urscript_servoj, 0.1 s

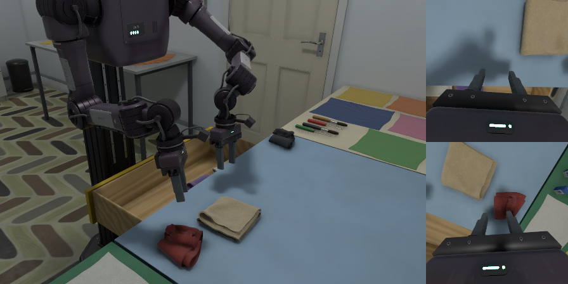R joints -1 -4 8 108 -33 -93 -9, 481 -220 912, 25 0 -97, 54 -83 14, 42. L joints 47 26 -70 92 -78 -42 141, 436 46 865, 14 -9 -99, -2 -100 9, 53. Torso joints 831. Base. Camera 984 -766 1425, -53 72 -45, 80 60 2
servoj([-0.0122, -0.0644, 0.1365, 1.8868, -0.5824, -1.6245, -0.1577]) # right
rq_move(158) # right
servoj([0.8165, 0.4522, -1.2255, 1.6088, -1.3538, -0.7278, 2.4616]) # left
rq_move(132) # left
set_torso([0.831])
set_base([0.000, 0.000, 0.0000])

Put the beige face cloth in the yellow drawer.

servoj([-0.0131, -0.0649, 0.1372, 1.8872, -0.5827, -1.6239, -0.1581]) # right
servoj([0.9173, 0.3571, -1.2963, 1.4524, -1.3165, -0.6529, 2.4384]) # left
set_base([0.000, 0.000, 0.0001])
